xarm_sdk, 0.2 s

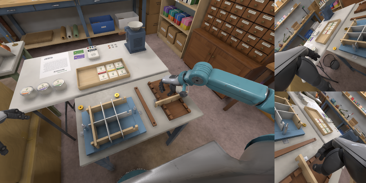R 441 -311 124, 0 0 -100, 94 35 0, 21, tips 15 29 124, 24 64 125, 7 65 125. L 413 313 218, 1 0 -100, -94 34 -1, 96, tips 15 12 123, 21 -106 124, 4 -106 125. Base. Camera 133 -27 622, 58 -22 -79, -36 -93 0
right.set_servo_cartesian([440.6, -311.4, 123.9, -179.9, -0.3, 110.5])
right.set_gripper_position(184)
right.move_thumb(15.1, 29.0, 123.9)
right.move_index(24.2, 64.5, 125.3)
right.move_middle(6.6, 65.0, 125.4)
left.set_servo_cartesian([412.6, 312.9, 217.9, -179.7, 0.3, -109.7])
left.set_gripper_position(850)
left.move_thumb(15.2, 12.0, 123.1)
left.move_index(21.2, -105.6, 124.2)
left.move_middle(4.1, -106.2, 125.3)
base.move(0.0, 0.0, 0.0)

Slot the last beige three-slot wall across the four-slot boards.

right.set_servo_cartesian([439.2, -348.3, 123.9, -179.9, -0.3, 101.0])
right.set_gripper_position(187)
right.move_thumb(15.1, 29.7, 123.9)
right.move_middle(6.6, 64.4, 125.4)
base.move(-0.1, -0.1, 0.0)
